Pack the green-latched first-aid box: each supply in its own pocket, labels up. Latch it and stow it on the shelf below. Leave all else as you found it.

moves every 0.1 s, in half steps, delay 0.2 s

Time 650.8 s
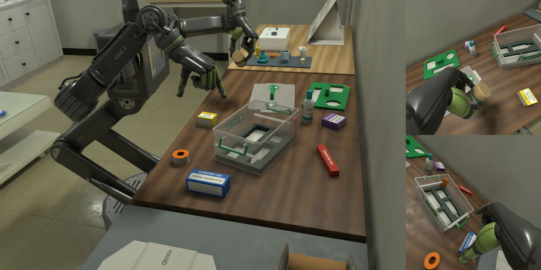C530 R493600480500600501598500478072t515488623i516605624m506544574r490540567l479539560e411599479 L526610582465590476411476539023t515480624i515428625m506455563r490458556l478458551e525599669

B502495495
B505485485
B509473474
B512461463
B514452455
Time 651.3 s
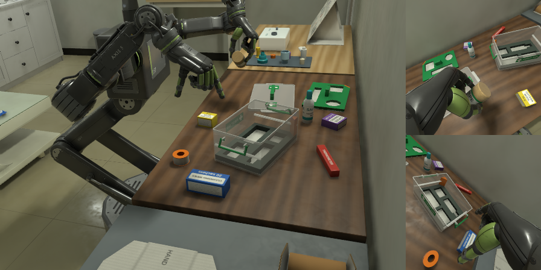C530 R491600477500600500597500476072t515488623i516605624m506544574r490540567l479539560e409599477 L526610578465590475412477541023t515480624i515428625m506455563r490458556l478458551e527599664

B515447450
B516446448
B516447449
L500496506 B514451452
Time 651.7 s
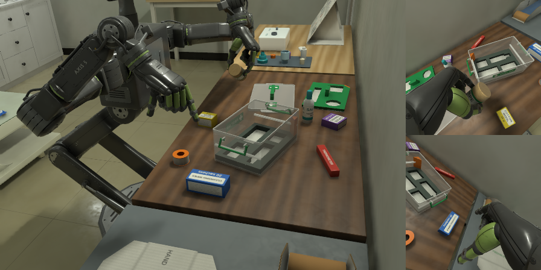C530 R470601443500600501592501461072t515488623i516605624m506544574r490540567l479539560e386599454 L520610537461590482419476554023t515480624i515428625m506455563r490458556l478458551e535599619

B512457459
B510466468
B507478478
Lt499491498r500499499 B503491490
